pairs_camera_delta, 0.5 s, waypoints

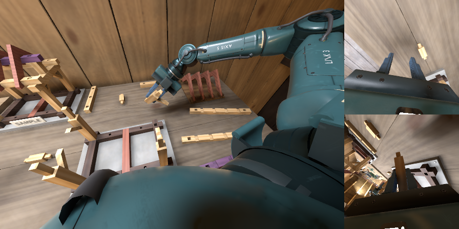R -84 -71 475, -68 62 39, 73 60 33, 23. L -531 146 282, 0 67 75, 50 -65 58, 44. Base. Head -30 48. Camera 428, 0 -67 -74

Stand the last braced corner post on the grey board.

R: position x=+13 y=+26 z=-41 rotation rx=-23.5 ry=+21.2 rz=+13.8 grip=-23 | L: position x=+0 y=+0 z=+0 | base forward=+0 left=+0 turn_left=+0.0
